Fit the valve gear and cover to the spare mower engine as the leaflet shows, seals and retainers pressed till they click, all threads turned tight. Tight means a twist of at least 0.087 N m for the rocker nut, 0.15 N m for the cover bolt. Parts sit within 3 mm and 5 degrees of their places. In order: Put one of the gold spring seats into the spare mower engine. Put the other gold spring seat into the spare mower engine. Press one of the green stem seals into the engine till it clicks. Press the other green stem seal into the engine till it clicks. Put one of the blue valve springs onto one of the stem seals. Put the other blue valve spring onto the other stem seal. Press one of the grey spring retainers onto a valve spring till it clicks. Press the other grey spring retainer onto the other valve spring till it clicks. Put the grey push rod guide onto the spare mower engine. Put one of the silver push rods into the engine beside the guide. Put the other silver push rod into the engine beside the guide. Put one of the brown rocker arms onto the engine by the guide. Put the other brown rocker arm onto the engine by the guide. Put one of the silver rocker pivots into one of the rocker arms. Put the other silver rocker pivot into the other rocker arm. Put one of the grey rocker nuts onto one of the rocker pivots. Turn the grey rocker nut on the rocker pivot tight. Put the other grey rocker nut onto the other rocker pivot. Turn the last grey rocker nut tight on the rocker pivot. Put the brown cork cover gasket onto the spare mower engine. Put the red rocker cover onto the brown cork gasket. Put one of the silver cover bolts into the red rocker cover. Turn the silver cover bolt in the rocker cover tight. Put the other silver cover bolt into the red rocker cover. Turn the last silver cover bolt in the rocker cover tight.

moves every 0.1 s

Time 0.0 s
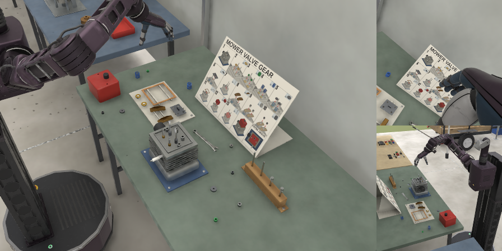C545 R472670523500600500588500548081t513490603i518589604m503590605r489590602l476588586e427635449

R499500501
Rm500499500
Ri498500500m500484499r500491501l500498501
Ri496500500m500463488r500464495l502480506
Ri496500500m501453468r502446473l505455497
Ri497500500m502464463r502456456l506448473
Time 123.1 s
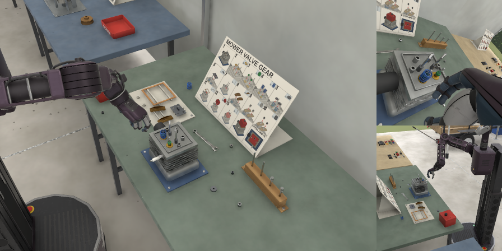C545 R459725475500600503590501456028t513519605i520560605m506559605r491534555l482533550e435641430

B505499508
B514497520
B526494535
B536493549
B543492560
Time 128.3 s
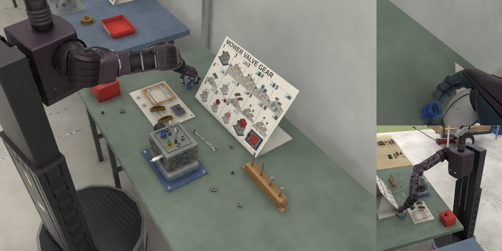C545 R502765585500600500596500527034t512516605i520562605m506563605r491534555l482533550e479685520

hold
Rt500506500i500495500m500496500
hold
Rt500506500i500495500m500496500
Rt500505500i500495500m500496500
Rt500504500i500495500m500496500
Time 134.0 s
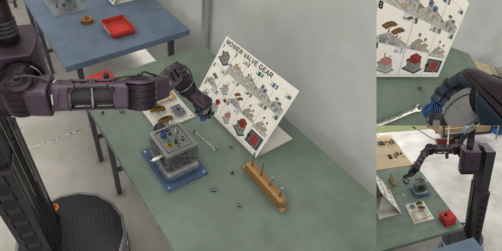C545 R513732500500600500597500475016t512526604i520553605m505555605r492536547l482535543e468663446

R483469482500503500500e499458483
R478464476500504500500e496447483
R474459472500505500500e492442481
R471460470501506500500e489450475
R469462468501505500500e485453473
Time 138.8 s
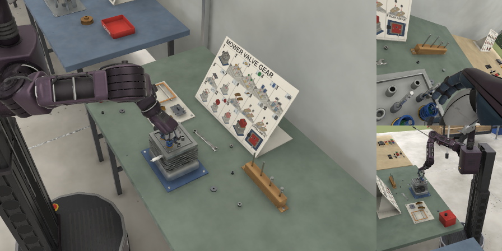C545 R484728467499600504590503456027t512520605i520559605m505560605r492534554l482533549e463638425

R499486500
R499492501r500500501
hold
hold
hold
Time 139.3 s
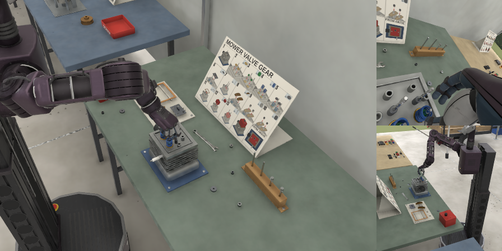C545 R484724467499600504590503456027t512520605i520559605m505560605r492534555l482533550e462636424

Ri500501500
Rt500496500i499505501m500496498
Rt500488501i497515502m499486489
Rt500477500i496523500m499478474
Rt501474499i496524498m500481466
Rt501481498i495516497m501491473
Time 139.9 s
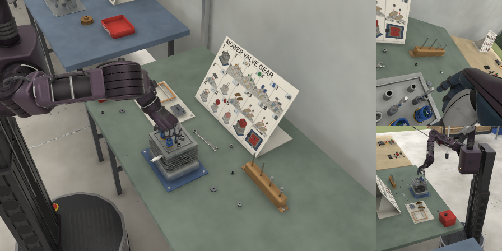C545 R484724467499600504590503456048t512499605i516581606m504538580r492534555l482533550e462636424

Rm501499483
Rt500497499
Rm500500496
hold
Rm500500499
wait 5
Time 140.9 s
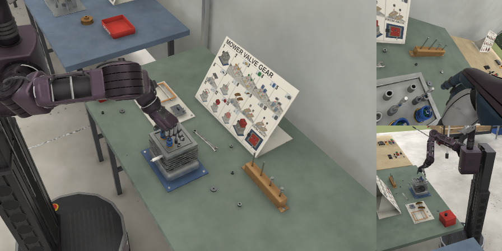C545 R484724467499600504590503456060t513490603i513587604m505537562r492534555l482533550e462636424

R499487501t500507500i500494500
R498474503t500512498i500488494
R495460507t500515491i500488492e488472496
R490455513t500514487i500489487e486467502
R482457525t500511489i500490491e486464520
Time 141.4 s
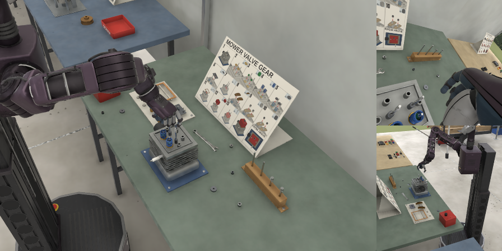C545 R483711469499600504590503456036t513506596i513572596m505537562r492534555l482533550e458627423

R476468537t501510494i501490495e487465538
R471485546t500501499i500499499e488470557
R468501549499500500500t500504500i500497500e492485563
R468514548t499501499i500498499e497502562
R470522546499499500500t500505499i501494499m500500498r500500498l500501499e500514558
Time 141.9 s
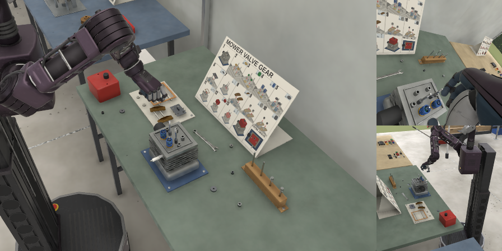C545 R469705489499600503590502456024t513515591i513564591m505537562r492534555l482533550e454617448

R473525541500495500500t500499500i500499500m500500501r500499500l501500500e500518550
R476525537500491500500t500502500i500497500m500500499r500500499l501500500e500521541
R478525534500484500500t500499500i500499500m500500501r500500501l500500501e507530528
R477527534500477500500t500502499i500497499m500500499r500500499l500500499e514542519
R477531536500472500500t501500500i500502500m500500501r500500501l500500501e516550515
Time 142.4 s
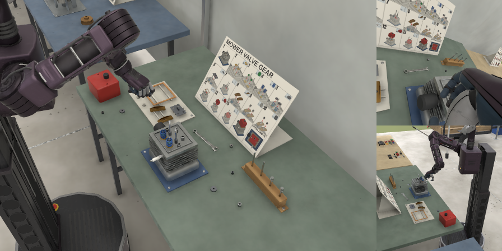C545 R457718508499600502597501474020t513516590i514560591m505537562r492534555l482533550e456629467

R475535539500469499500e513554516
R475537539500467499500l500500501e507552517
R474539539500466499500e504553515
R475540538500467499500e502554511
R476541537501467499500
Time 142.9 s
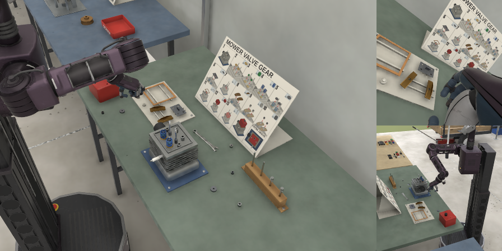C545 R445736526499600500596501528021t514516590i514562591m505537563r492534555l482533550e459656475

R477541534501468499500e497558502
R479541532500469499500e496561496
R483536526500474499500e494557493
R487530521501479499500e492543494
R490524514501487500500e492537493
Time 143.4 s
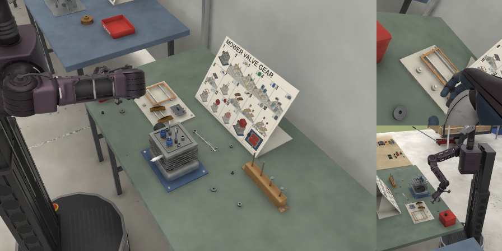C545 R436753540500600499575500566021t514516590i514562591m505537563r492534555l482533550e456681476

R494519509e492530494
R498512504e495519496
hold
hold
hold
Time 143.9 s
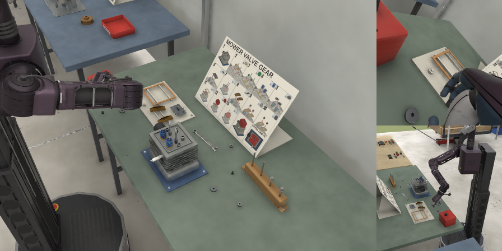C545 R435759543500600500570500571021t514516590i514562591m505537563r492534555l482533550e454689474

hold
hold
hold
R500500499
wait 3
R494508502e494513500
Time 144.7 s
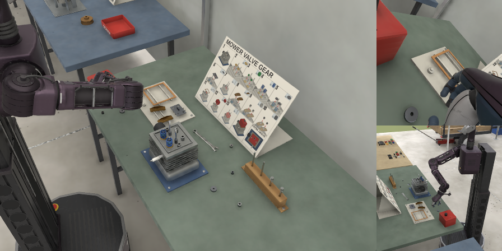C545 R435759543500600500570500571021t514516590i514562591m505537563r492534555l482533550e454689474

R489516503e489524498
R488522503e486530496
R493522502500500499500e486528495
R496520501e488524494
R498515500e490518495
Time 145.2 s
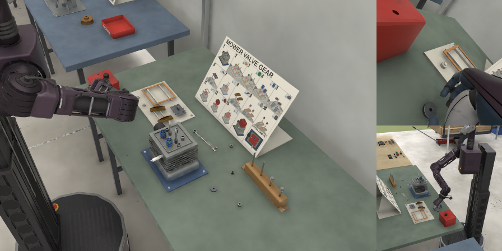C545 R431769544500600500570500571021t514516590i514562591m505537563r492534555l482533550e448701472

R499511500e493513495
R499508500e494511495
R499506501e495510496
R500504500e495509496
hold
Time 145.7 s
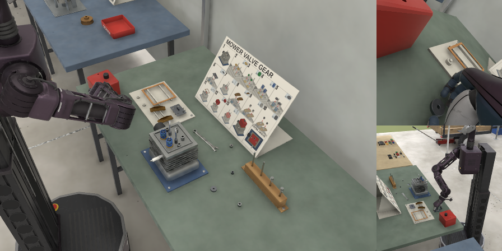C545 R431772544500600500570500572021t514517590i514562591m505537563r492534555l482533550e445706470

R500503500i500500501
Rt499500501
hold
Ri499500502
R500502499
R499500499e499504497
R499500499t501505500i501495501e498505496
hold
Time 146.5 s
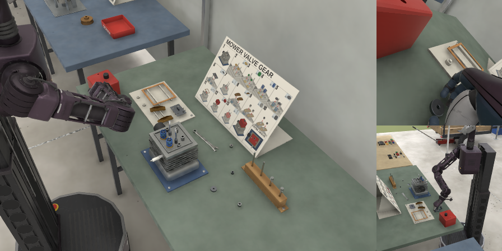C545 R431772544501600500570499571019t513517591i514561592m505537563r492534555l482533550e444708469

Ri501495500
Rt500502500i500495500
Ri500495500
Rt499498500i500495500
R500500500t500496500
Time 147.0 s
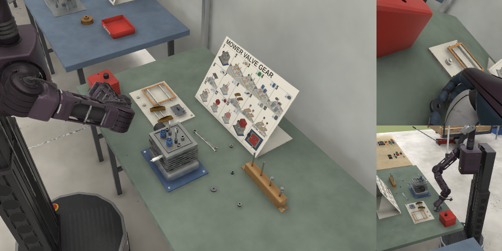C545 R431772544500600500570500571012t514521591i515553592m505537563r492534555l482533550e444708469

Rt500502499i500498499m500500499l500500499
Rt501506498i501497498m500500497r500500498l500500498
Rt501507498i501496498l501500498
R499499500i501495498m500500497r500500497l501500498
R499497500t500504499m500500497l501500498e499503498
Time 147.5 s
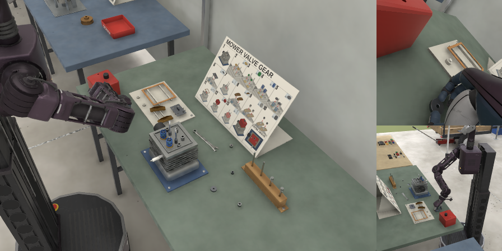C545 R431772544500600500570500572010t515523590i515553591m505537559r492534553l483533548e444708469

R499495500r500500498e498504496
R500493500m500500497r500500498l500500498e498505495
R500490500r500500498l500500498e499503496
R499488500e500503496
R499489500m500500498r500500498l500500498e500501497
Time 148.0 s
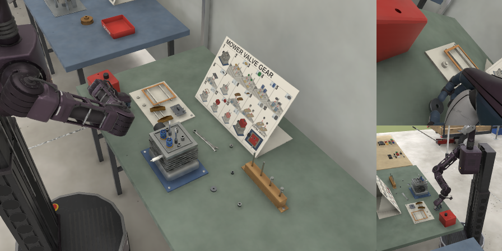C545 R431768544500600500570500571009t515523591i515553592m505537556r492534550l482533545e444709467

hold
hold
Rm500501498r499501498l500501499
hold
R500498500
R504490494500503500500e502502492
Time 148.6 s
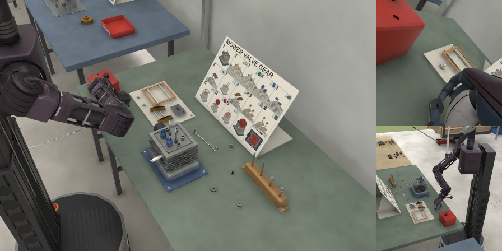C545 R431766544500600500570500571010t515523591i515553592m505538553r491534548l482534543e444709466

R509481487500506500500e511494490
R513476481500511500500e530460503
R516473478500515500500e540426520
R519471473500519500500e535409526
R523466468499524501500e523409522
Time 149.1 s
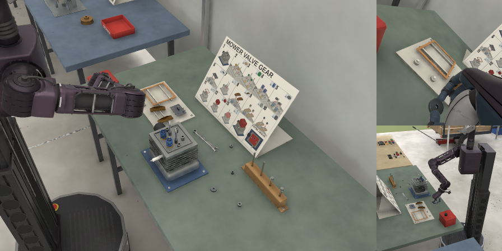C545 R437755535500600501582499557010t515523591i515553592m505538553r491535548l482534543e456687470

R526462463499527501500e515416511
R527460460499528501500e509426502
R527460459499528501500
R527461459499528501500e504443484
R528462459500529501500e500443482
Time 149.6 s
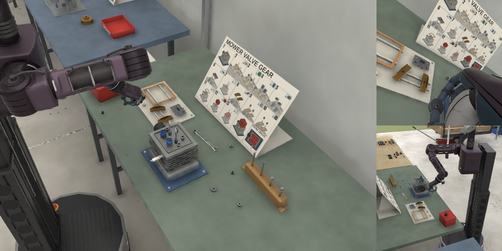C545 R450736516499600502599501515010t515523591i515553592m505538553r491535548l482534543e462654468

R529464459500529501500e494439483
R529465458500529501500e492444478
R529467457500528500500e495457469
R530470455500528500500e499471460
R531475453500528501500e500479457
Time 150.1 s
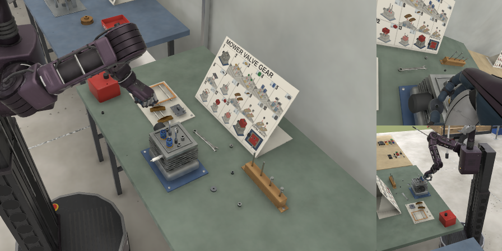C545 R465720495499600503595502468010t515523591i515553592m505538553r491535548l482534543e460631455

R532484454500528501500e497481466
R530498456500527500500e498491475
R525511464500523500500e503504483
R516521476500517500500
R508524488499510500500t498503498r500501499l500501499
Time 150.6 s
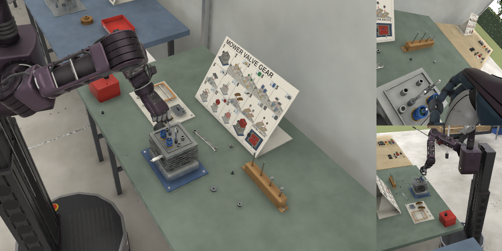C545 R478720476500600505574504433010t515523591i515553592m505538553r491535548l482534543e461629442

R503523496499505499500
R500516500
R499508500
hold
hold
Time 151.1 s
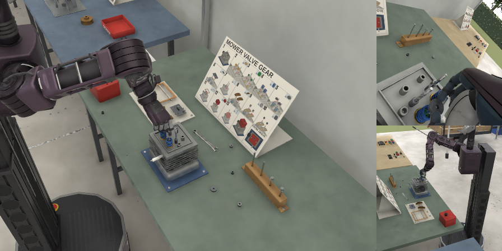C545 R479728475500600504571503430010t514523591i515553592m505538553r491535547l482535542e463634444

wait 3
R498499502
hold
R498499502
hold
hold
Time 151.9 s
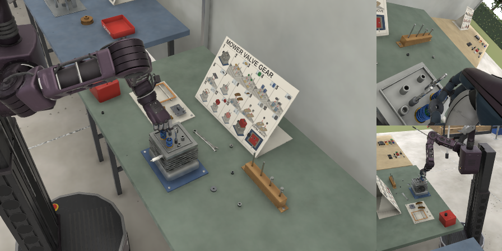C545 R479727475500600504571502430010t514523591i515553592m505538553r491535547l482535542e463634444

hold
R499500501502500500500
R498501501504500500500
R498503500
R499504500
R499504501
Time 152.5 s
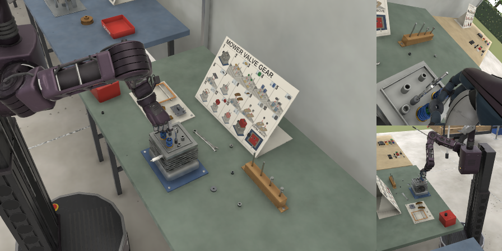C545 R479728475500600508571505430010t514523591i515553592m505538553r491535547l482535542e464635442

R499504501
R499503501
R499502501
hold
hold
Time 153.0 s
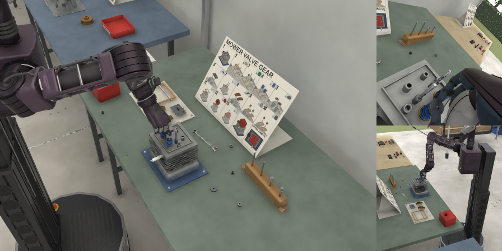C545 R479730475500600508571505430010t513524591i515553592m505538553r491535547l482535542e464636443

hold
R499500501500499501500
R499501500
R499502500
R498502501
R498502501
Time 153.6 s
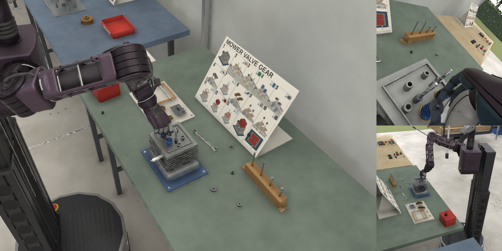C545 R479731475499600508572506431010t513524591i515553592m505538553r491535547l482535542e464637443

hold
R499501501
hold
hold
Rt501505498i502491496m500500501r500501501l500500501
Rt502512494i503485491m500500502r500500501
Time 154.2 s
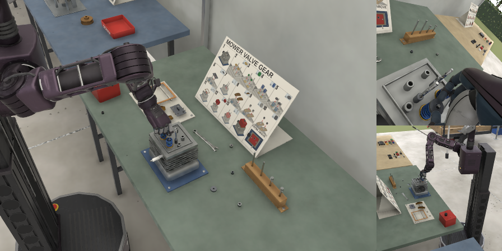C545 R479731475499600508572506431010t514524591i515553592m505538553r491535547l482535543e464637443

R499502501t503520489i504479485
R499505501t502521488i504478484m500499500
R499508501t502522488i505477484m500500499r500501500
R499510501r500501499
R499512501t503523487i504477485
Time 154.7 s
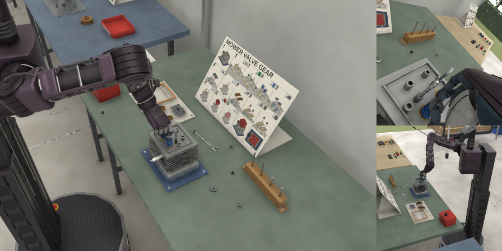C545 R479732475500600508572505431009t514524590i515553592m505538553r492536547l481535543e464638443

R499513501
hold
hold
R500506501t503522489i504478487l500500499e500501504
R500500501t502520490i503479488m500500499
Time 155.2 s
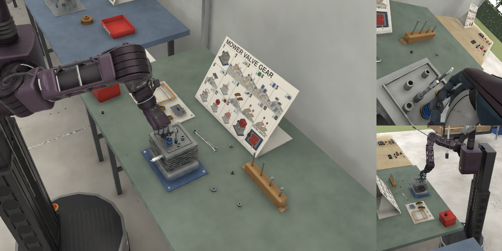C545 R479732475500600508572505431009t514524590i515553592m505538553r492536547l481535543e464638443

R500497501t502519490i503480488
R499495501t502519490
Ri503481488
Rt502519490i503482488
hold
Rt502518490
hold
Rt501510496i502490495
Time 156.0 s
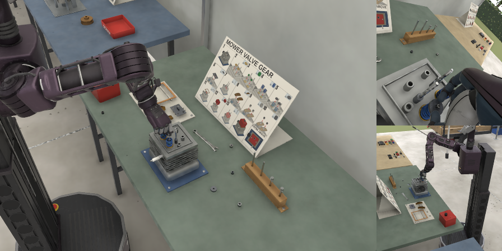C545 R479731475499600508572506431009t514524592i515552593m505538552r492536547l481535542e464637443

Rt501500500i501500500
Rt500498500i500502500
Rt499495500i499504500
Rt499493500i498509499m500499502r500500501l500500501
Rt500496499i499506499m500499506r500497503l501498504
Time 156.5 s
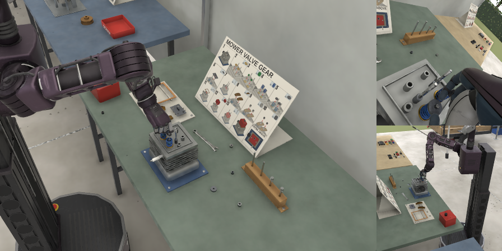C545 R479730475499600508572506431015t513520592i514557593m505537553r492536547l481535543e464636443

Rm500498506r500499504l501499503
Rt500501499i500500499m500499506r500498504l501499505
R499498501m500500505r500500505
R499496501l500499503
R499493501m500501502l500499502
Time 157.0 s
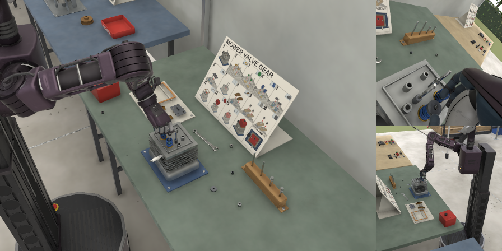C545 R479729475499600508572506431017t513519591i514560592m505536562r492534554l482533549e464636443

R498491501r500500502l500500501
R498488501
R499484501
R499485501
hold
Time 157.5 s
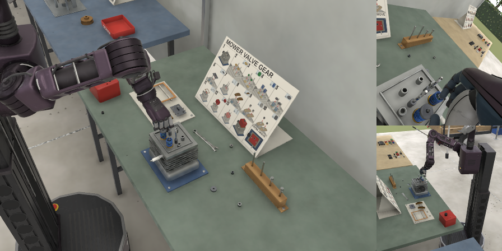C545 R479723475499600508572506431017t513519590i514560592m505537562r492534556l482533550e462632441

hold
hold
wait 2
R500493495500498500500t500497500i500502500
R501488486499496500500
R504491472499490500500e493488469
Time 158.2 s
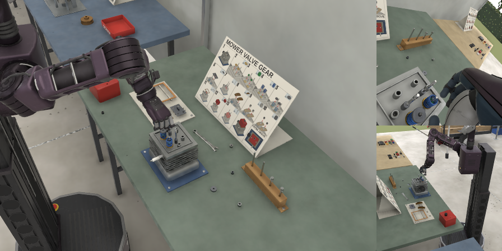C545 R479721472499600507574505433020t513517590i514562592m505537562r492534556l482533550e461630437

R508499460499484500500e493498451
R515508452499479500500e493516431
R521516452499478500500e491533423
R528523455498477499500e487542428
R533527461498477498500e484545440
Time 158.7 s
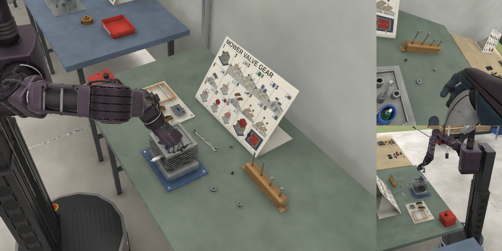C545 R489727449497600505593505464021t513516590i514562592m505537562r492534556l482533550e457638407

R538529468498477498500e484544453
R541531473499477498500e488542469
R544533479499477498500e493538482
R545535485499477498500e500537495
R546536491499477498500
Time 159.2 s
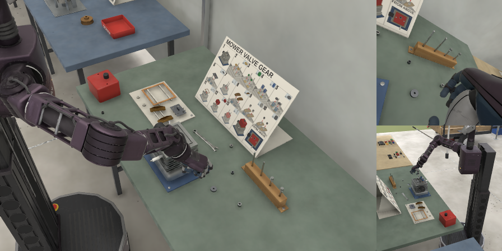C545 R510743438497600501600503502021t513516590i514562592m505537562r492534556l482533550e453657394

R544536496499477498500e509534515
R537532501500481498500e510536518
R528528503500486498500e508533518
R518522504501492498500
R511517504501496498500
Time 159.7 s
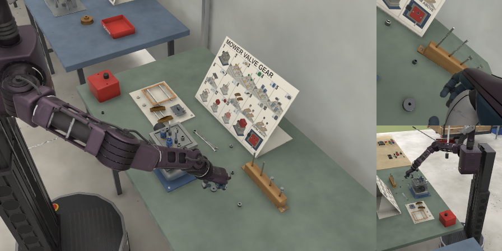C545 R524757437499600499597501526021t513516590i514562592m505537562r492534556l482533550e458671402

R505510504
hold
hold
hold
R497506508
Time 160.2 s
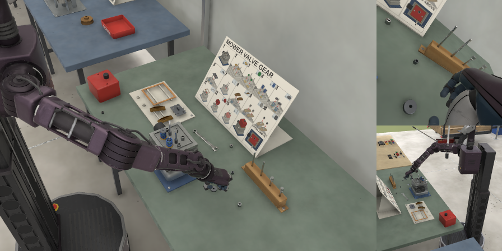C545 R526760438500600500596500527021t513516590i514562592m505537562r492534556l482533550e459674404

R495514515
R495521516
R496522511
R498520506
R498516503
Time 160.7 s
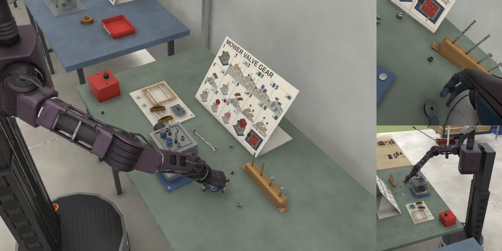C545 R524769443500600500596500527021t513516590i514562592m505537562r492534556l482533550e459681409

R499511502
R499507502499500499500
R499505501
R499504501
hold
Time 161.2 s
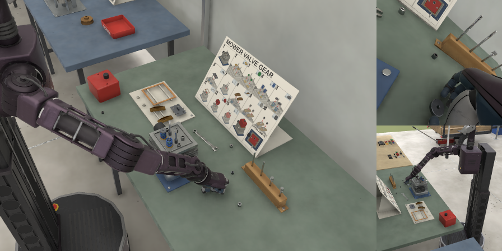C545 R525772444501600500596499527021t513516590i514561591m505537562r492534556l482533550e459684411

hold
R497501500i499501501
R497499500t501505500i500496501
R497499500
hold
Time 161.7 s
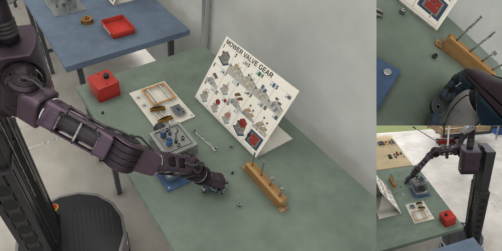C545 R524772444500600500596500527015t514520590i514558591m505537562r492534556l482533550e458684410

Rt500502500i500495500
Rt500502500i500495500
hold
Rt500503500i500495500
Rt500499500i500499500
